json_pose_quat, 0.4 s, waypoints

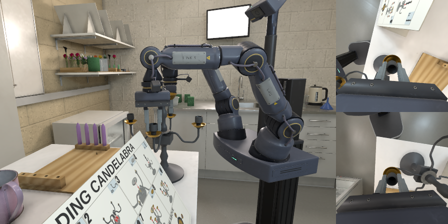R 459 -61 1150, 0 0 -100, 22 98 0, 28. L 595 188 1147, 0 0 -100, 98 -18 0, 28. Base. Camera 724 815 1330, -27 -94 -20, -96 28 -1
{"right": {"position": [0.459, -0.061, 1.150], "rotation": [0.001, -0.111, -0.994, -0.001], "gripper": 0.028}, "left": {"position": [0.595, 0.188, 1.147], "rotation": [0.000, -0.767, -0.641, 0.001], "gripper": 0.028}, "base": [0.000, 0.000, 0.000]}

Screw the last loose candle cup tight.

{"right": {"rotation": [0.001, -0.395, -0.919, -0.001], "gripper": 0.020}, "left": {"rotation": [0.000, -0.898, -0.440, 0.000], "gripper": 0.018}}
